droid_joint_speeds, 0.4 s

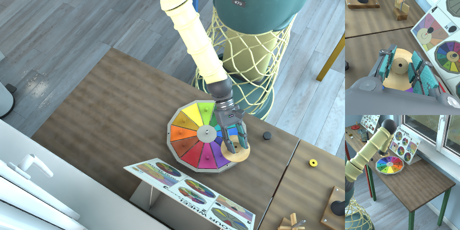R joints 123 -5 38 112 0 27 142, 687 260 910, 47 63 -62, 80 -60 0, 38. Torso joints 639. Camera 1171 335 1977, -39 -28 -88, -53 85 -4

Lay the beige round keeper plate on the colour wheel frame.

[0.15, 0.05, -0.18, 0.41, 0.37, 0.55, 0.19, 0.75, 0.001]
